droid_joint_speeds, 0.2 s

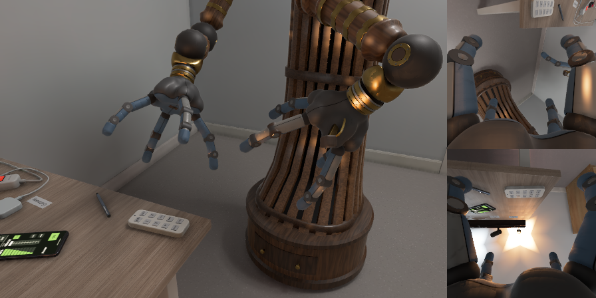R joints 34 32 -68 89 13 -57 -19, 855 -62 149, 69 21 -69, 29 80 53, 195, tips 0 -124 170, 131 0 165, 0 123 171, -123 0 170. L joints -27 70 105 76 -48 -105 88, 738 191 158, 2 -67 -74, 80 -44 41, 195, tips 0 110 179, 110 0 179, 0 -110 179, -110 0 179. Torso joints 449. Camera 1328 435 485, -74 -51 -44, -56 83 -2

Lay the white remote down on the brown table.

done
